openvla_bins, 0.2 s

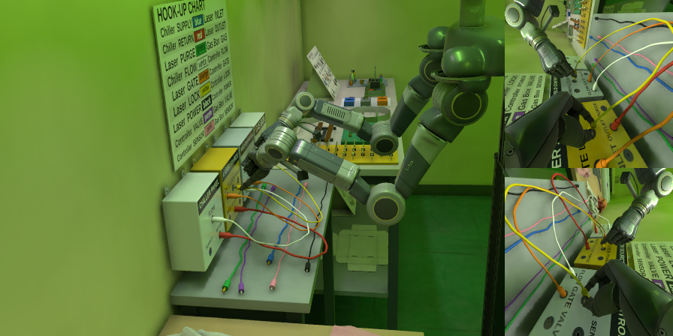R 24 -21 1743, -62 68 40, -22 35 -91, 2, tips 13 35 124, 16 58 125, 6 45 62, -10 43 56, -22 42 51. L -18 51 1552, -61 69 40, -21 34 -92, 1, tips 11 -34 125, 17 -57 126, 7 -45 63, -10 -43 56, -22 -42 51. Base. Camera 730, -8 -94 -34

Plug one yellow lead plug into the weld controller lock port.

125 128 129 128 128 128 0 128 128 128 128 128 128 128 128 128 128 128 128 128 128 128 125 127 128 128 128 128 1 128 128 128 128 128 128 128 128 128 128 128 128 128 128 128 128 128 128
